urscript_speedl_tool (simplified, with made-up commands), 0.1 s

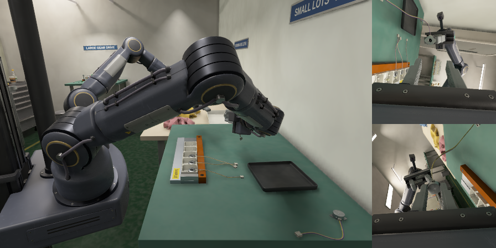R 154 218 802, -31 18 93, -11 97 -22, 24. L 87 192 911, 38 15 -91, 6 -99 -14, 46. Base. Camera 1259, -1 29 96, 100 2 0

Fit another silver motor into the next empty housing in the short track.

right: speedl(in_tool([0.008, -0.039, 0.096, 0.42, -0.31, -0.27]), a=5)
right: rq_move(208)
left: speedl(in_tool([0.064, -0.024, 0.063, -0.35, 0.00, -0.03]), a=5)
left: rq_move(149)
set_base([0.000, 0.000, 0.00])
